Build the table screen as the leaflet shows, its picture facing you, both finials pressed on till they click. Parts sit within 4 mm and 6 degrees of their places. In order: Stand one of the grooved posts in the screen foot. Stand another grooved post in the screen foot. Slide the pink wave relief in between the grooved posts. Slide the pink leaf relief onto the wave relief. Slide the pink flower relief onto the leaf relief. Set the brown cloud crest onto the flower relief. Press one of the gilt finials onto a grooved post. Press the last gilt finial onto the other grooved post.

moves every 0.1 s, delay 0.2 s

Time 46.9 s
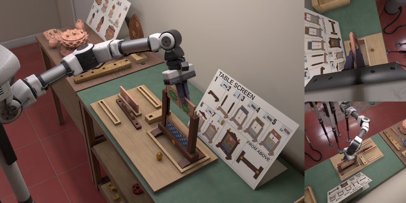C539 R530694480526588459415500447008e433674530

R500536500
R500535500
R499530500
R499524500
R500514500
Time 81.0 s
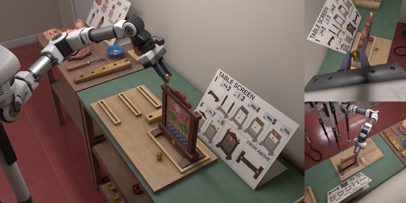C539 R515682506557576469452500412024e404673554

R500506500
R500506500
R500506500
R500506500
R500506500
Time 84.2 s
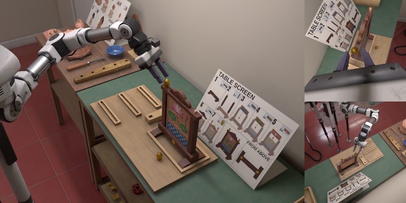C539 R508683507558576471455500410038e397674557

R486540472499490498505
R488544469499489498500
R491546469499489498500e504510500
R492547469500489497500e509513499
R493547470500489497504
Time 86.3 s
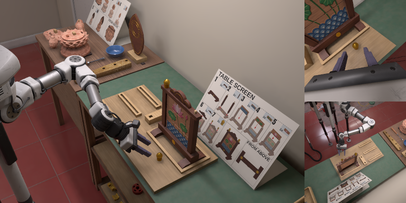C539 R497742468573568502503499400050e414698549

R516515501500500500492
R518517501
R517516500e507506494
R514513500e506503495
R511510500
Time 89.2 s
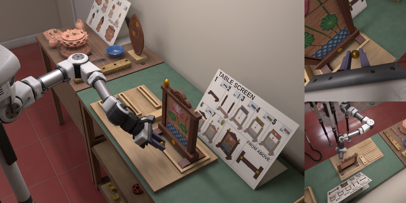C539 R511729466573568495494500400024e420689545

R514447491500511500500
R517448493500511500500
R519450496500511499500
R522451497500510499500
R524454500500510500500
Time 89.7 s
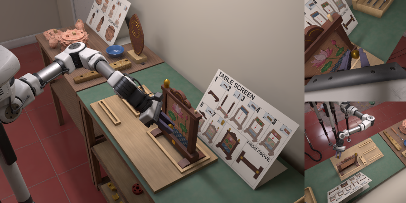C539 R519702462571568482475500403024e421676542

R528459503500511500500
R531466507500511500500
R531475510500509499500
R528483510500508499500
R520494508500505499500
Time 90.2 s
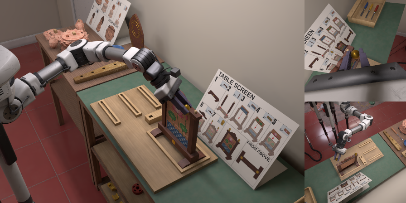C539 R534683464566569469458500409024e427671536

R512501505500503500500
R505505502
R502505501
hold
hold
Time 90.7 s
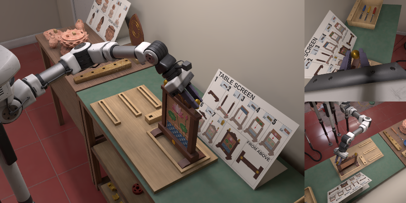C539 R540683466564568466453500412024e430673533

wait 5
R500502501
R500504501
R500506500
R500506500
R500506500
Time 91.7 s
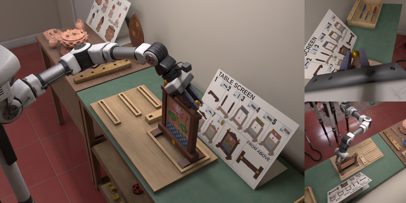C539 R540684467564568466453500412024e430674533

R500506500
R500506500
R500506500
R500506500
R500506500
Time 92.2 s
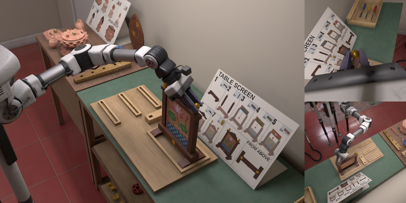C539 R540687467564568466453500412024e430675534

R500506500
R500506500
R500507500
R500510500
R501512500
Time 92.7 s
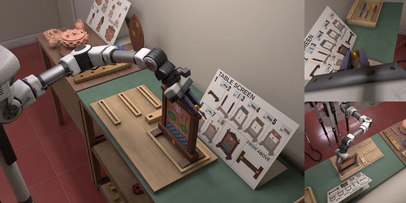C539 R539689467565568465453500412024e429676535

R501514500
R501501500500500501500
hold
hold
hold
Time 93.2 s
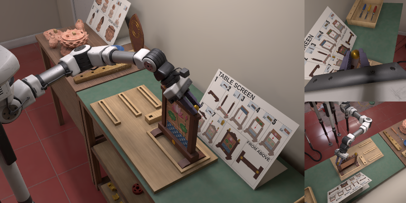C539 R539689466565567465453500412024e429677535

hold
hold
R501501500501500501514
hold
hold
R500501501
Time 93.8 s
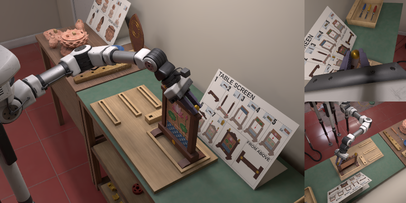C539 R539689466565568465453500412024e430676535

hold
hold
R498497500
R495494502
R490489505
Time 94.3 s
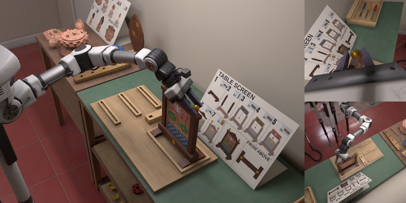C539 R539689467565568466453500412038e429676535

R484482507
R480476506500500500510
R479471501
R480468496500500500521
R481466491
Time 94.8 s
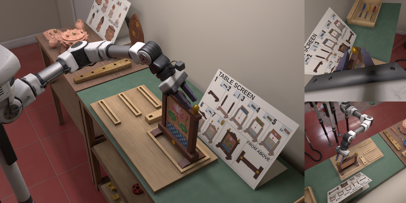C539 R532681469565568466453500412038e424671538

R482467490500500500524
R484471491
R488477493
R493485494
R496491496
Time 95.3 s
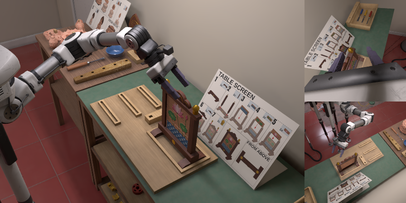C539 R523664465565568466453500412068e422662538

hold
R500499500500500500503
hold
hold
hold
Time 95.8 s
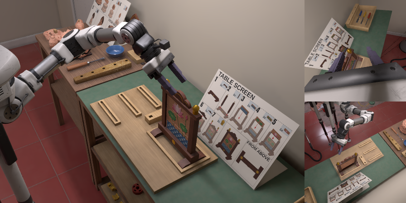C539 R522661464565568466453500412068e422661537

hold
hold
hold
hold
hold
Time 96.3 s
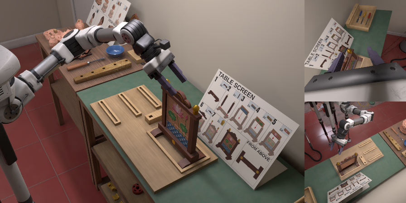C539 R522661464565568466453500412071e422661537

hold
hold
hold
hold
hold
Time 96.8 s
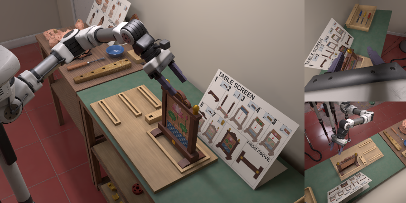C539 R522661464565568466453500412071e422661537

done
